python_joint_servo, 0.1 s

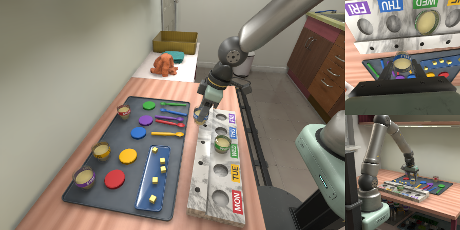R joints 2 17 -3 122 2 26 -1, 509 -39 116, 26 -2 -96, 9 100 0, 52. Torso joints 475. Base. Camera 549 442 491, 10 -77 -63, -99 -13 1
arm.servo_j([0.031, 0.294, -0.056, 2.130, 0.030, 0.450, -0.022])
arm.gripper.move(0.052)
torso.move(0.475)
base.move(0.000, 0.000, 0.000)

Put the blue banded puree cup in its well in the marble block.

arm.servo_j([0.056, 0.199, -0.055, 2.280, 0.036, 0.400, -0.054])
arm.gripper.move(0.048)
